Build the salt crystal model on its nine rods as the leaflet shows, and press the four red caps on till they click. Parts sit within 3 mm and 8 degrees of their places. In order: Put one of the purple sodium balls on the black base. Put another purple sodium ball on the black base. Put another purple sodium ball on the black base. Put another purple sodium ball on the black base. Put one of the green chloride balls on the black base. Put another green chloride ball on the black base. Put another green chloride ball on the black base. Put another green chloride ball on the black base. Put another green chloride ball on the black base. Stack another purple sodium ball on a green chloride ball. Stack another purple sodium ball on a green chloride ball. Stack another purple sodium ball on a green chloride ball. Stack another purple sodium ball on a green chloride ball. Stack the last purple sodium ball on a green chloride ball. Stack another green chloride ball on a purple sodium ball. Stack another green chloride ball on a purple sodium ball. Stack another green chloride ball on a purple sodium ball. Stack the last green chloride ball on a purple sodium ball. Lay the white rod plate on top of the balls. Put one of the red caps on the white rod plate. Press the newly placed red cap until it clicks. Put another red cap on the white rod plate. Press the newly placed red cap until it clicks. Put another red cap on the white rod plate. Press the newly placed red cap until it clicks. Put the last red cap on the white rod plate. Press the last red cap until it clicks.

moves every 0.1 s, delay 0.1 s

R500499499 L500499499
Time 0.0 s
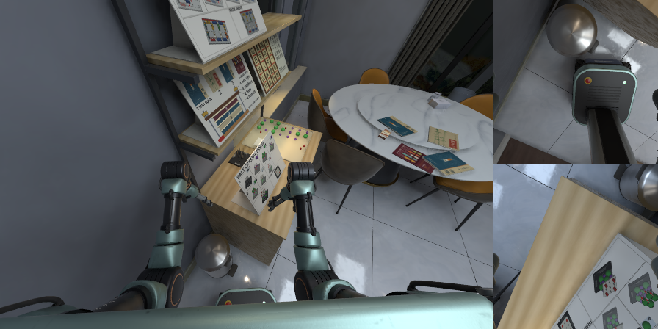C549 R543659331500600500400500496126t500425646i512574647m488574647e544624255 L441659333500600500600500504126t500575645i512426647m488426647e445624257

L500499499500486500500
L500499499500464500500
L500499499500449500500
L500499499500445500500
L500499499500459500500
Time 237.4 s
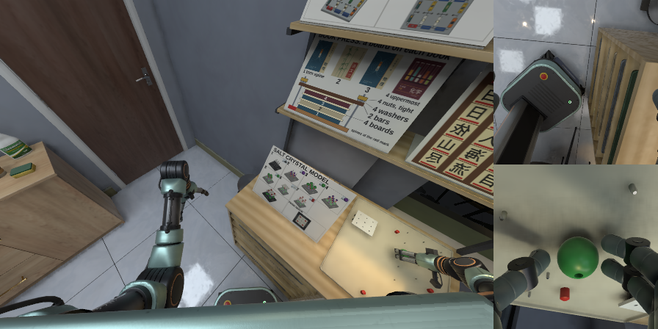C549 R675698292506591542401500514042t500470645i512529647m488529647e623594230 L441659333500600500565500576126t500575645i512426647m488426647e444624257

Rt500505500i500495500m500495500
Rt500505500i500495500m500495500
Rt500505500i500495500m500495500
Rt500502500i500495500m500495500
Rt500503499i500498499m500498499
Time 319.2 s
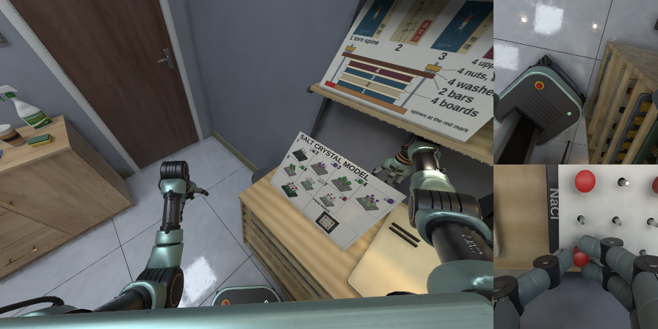C549 R650650355500600500429500570004t500490646i512510647m488512646e608583288 L441659332500600500565500576126t500575645i512426647m488426647e444624256

Rt500497500i500504500m500503500
Rt500497500m500503500
Ri500503500m500503500
Rt500498500m500501500
Rm500499500
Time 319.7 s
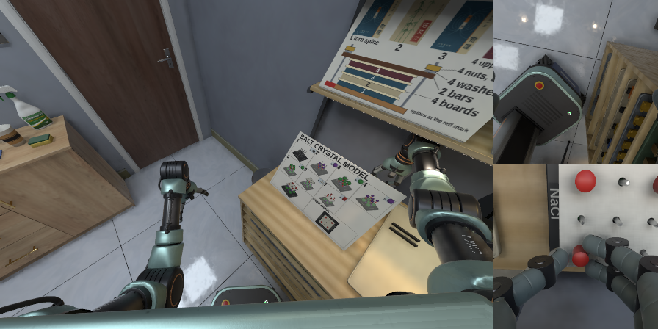C549 R650650355500600500429500570013t500485646i512514647m488515647e608583288 L441659332500600500565500576126t500575645i512426647m488426647e444624256

R499495499m500499500
R498491499
R498489498
R499490498
R499493498
hold
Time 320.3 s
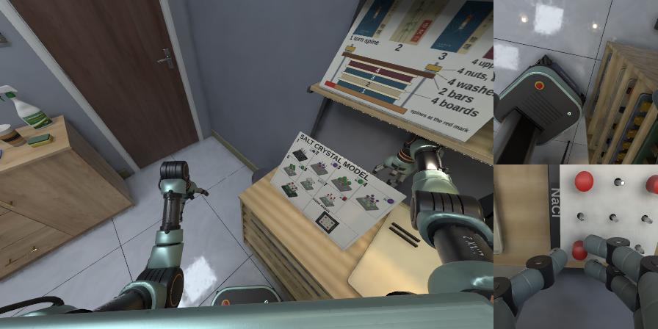C549 R650646355500600500429500570013t500484646i512514647m488515647e608583287 L441659332500600500565500576126t500575645i512426647m488426647e444624256

hold
hold
Rt500506500i500494500m500495500
hold
Rt500506500i500494500m500495500
Rt500506500i500494500m500495500
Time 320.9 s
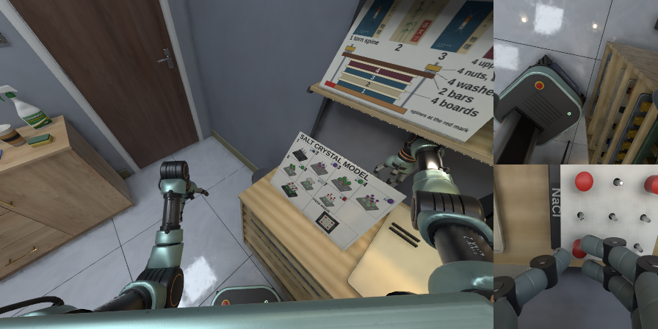C549 R650646355500600500429500570006t500489646i512511647m488512647e608583287 L441659332500600500565500576126t500575645i512426647m488426647e444624256

R499500499i500495500m500495500
R499503499t500501500i500498500m500497500
R499504498t500508496i500493497m500494497
R499504498t500516491i500487493m500488494
R499504498t500514493i500489494m500490495
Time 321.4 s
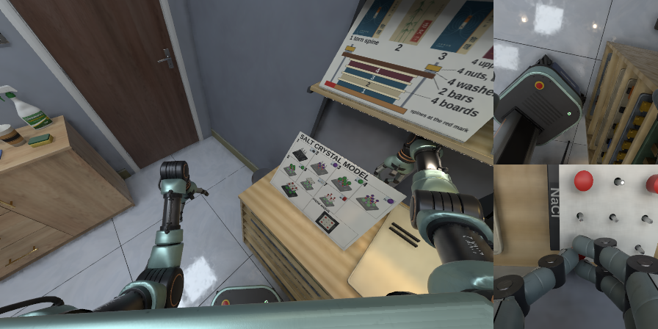C549 R650647355500600500429500570000t500494645i512505647m488506646e608583287 L441659332500600500565500576126t500575645i512426647m488426647e444624256

R499505498t500508497i500493497m500494498
R499506498t500504499i500496499m500498499
hold
hold
hold
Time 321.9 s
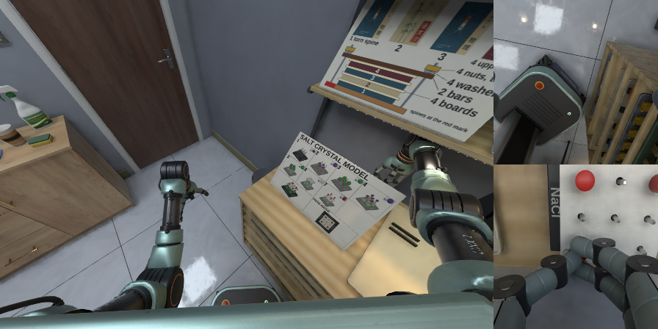C549 R651648356500600501429500570000t500496645i512504646m488505646e608582289 L441659333500600500565500576126t500575645i512426647m488426647e445624257

R498503498
R498500498
R498497498
R498495499t500504498 L500499499
Rt500500499i500500499m500500499
Rt500493500i500506499m500505500
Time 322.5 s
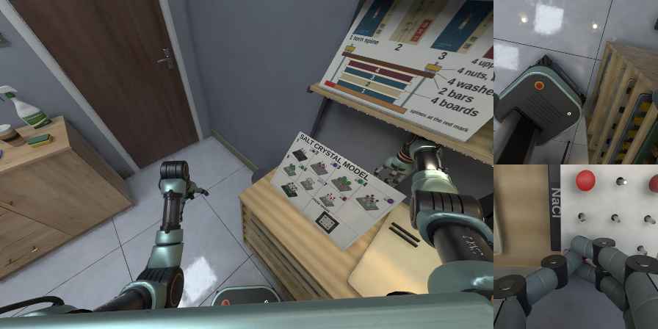C549 R650647355500600500429500570000t500496645i512504647m488505646e608583287 L441659333500600500565500576126t500575645i512426647m488426647e444624256

Rt500489501i500510500m500509501
Rt500490501i500510501m500509501
Ri500510502m500509502
R498497498i500505501m500505501
R499498498i500501500m500501500
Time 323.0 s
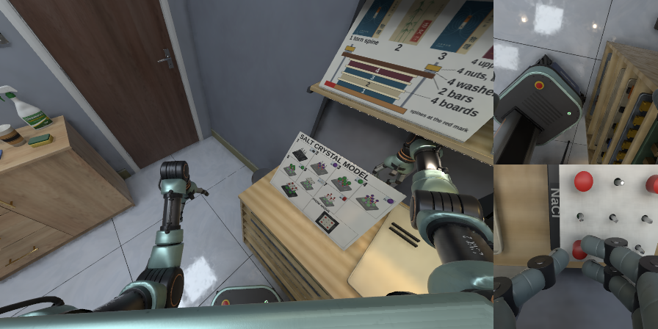C549 R650647355500600500429500570011t500485645i512514647m488514646e608583287 L441659332500600500565500576126t500575645i512426647m488426647e444624256

hold
R500502498
R499504498
R498505499
R499506499
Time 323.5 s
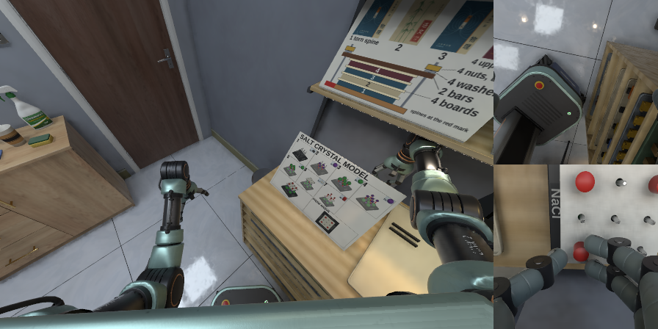C549 R650648355500600500429500570013t500485645i512515647m488515646e608583287 L441659332500600500565500576126t500575645i512426647m488426647e444624256

R499503498
hold
R499498498
hold
Rt500505500i500495500m500495500
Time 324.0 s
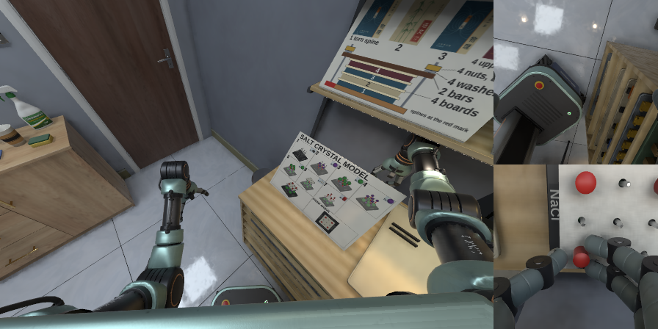C549 R650650355500600500429500570013t500485645i512515647m488515646e607583288 L441659332500600500565500576126t500575645i512426647m488426647e444624256

hold
Rt500505500i500495500m500495500
Rt500505500i500495500m500501500
Rt500500499i500494500
Rt500502499i500499499m500496499
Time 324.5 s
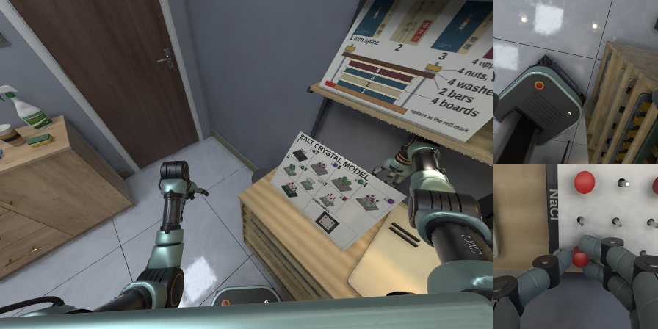C549 R650650355500600500429500570005t500490646i512510647m488513647e608583288 L441659332500600500565500576126t500575645i512426647m488426647e444624256

R499498499
R499495499
R499494498m500497499
hold
hold
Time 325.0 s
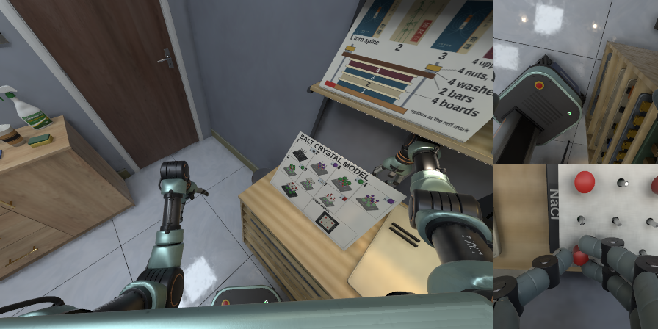C549 R650649355500600500429500570005t500489646i512510647m488512647e608583288 L441659332500600500565500576126t500575645i512426647m488426647e444624256

hold
Rt500501500m500499500
Rt500499500i500499500m500499500
Rt500498500i500502500m500501500
Rt500497500i500503500m500503500
Rt500496500i500504500m500504500
hold
Rt500497500
Rt500499500m500499499
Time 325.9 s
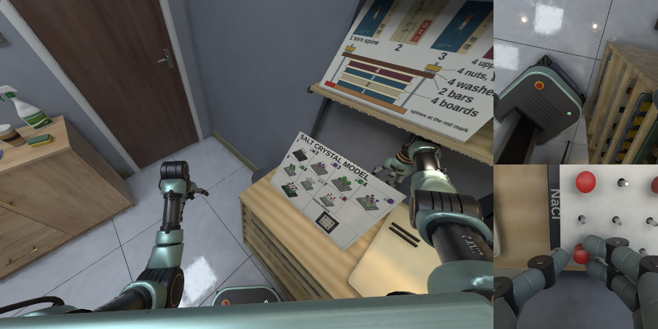C549 R650649355500600500429500570013t500485646i512514647m488516648e608583288 L441659332500600500565500576126t500575645i512426647m488426647e444624256

R499494498
R499486497
R506484489500502500500
R516491477500503500500
R525500466500506500500t500498500i500502500m500501500
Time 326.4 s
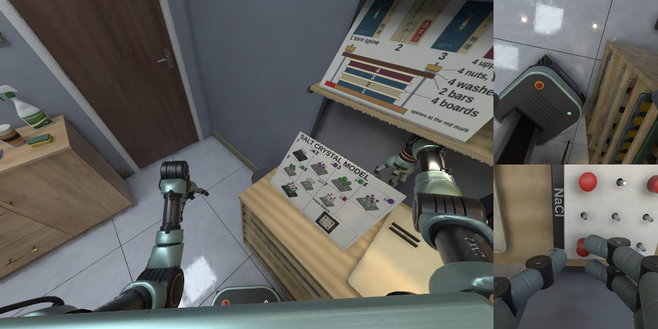C549 R651645353500600500430500571014t500484646i512515647m488515647e610584285 L441659332500600500565500576126t500575645i512426647m488426647e444624256

R530506459500511500500
R532508456500514500500t500497500i500502500m500502500
R532508455500515500500
R529508459500514500500i500502500m500502500
R525506463500512500500
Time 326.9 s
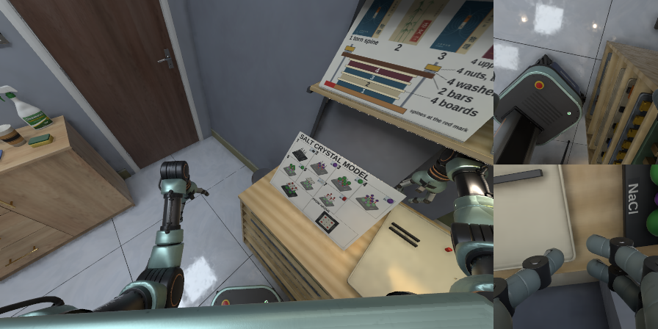C549 R668648333500600500445500584019t500481646i512517647m488517647e621585267 L441659333500600500565500576126t500575645i512426647m488426647e444624257

R519505471500510500500
R513503480501507500500
R508501487500504500500
hold
hold
